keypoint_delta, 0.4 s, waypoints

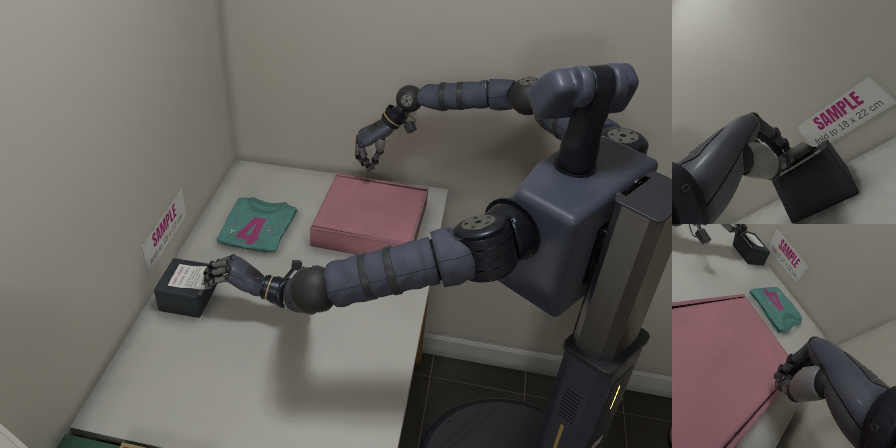R 96 1127 1642, 0 100 0, -99 0 -14, 0, tips 14 42 124, 22 51 126, 4 50 125, -12 51 121, -28 53 109. L -299 1169 1234, -88 44 20, 42 90 -10, 0, tips 15 -42 124, 21 -53 124, 5 -52 125, -12 -48 121, -27 -50 110. Base. Camera 1264, 0 63 77, 100 0 0

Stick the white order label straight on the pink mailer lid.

R500500500t500503499i500497499m500499500r500501500 L498489500501501501500501501t501486495i500506498m500506497r500501499l500500500 B500500500
